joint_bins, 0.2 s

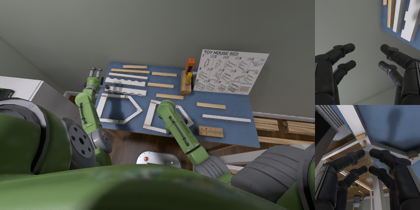R joints -37 -35 63 63 45 -140 117, 298 -79 65, -16 -30 -94, 88 -47 0, 7, tips 18 -12 146, 18 11 147, -18 9 146, -18 -8 146. L joints 39 -35 87 22 90 -31 -94, 579 458 190, 93 18 -31, -33 14 -93, 45, tips 18 30 147, 18 -31 147, -18 -31 147, -18 30 147. Torso joints 774. Base. Camera 92 9 840, 44 6 -90, 13 -99 0

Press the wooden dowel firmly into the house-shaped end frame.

128 130 125 128 126 131 126 11 128 128 128 128 127 128 128 128 128 128 128 128 128 128 128 128 128 128 128 92 128 128 128 128 128 128 128 128 128 128 128 128 128 128 128 128
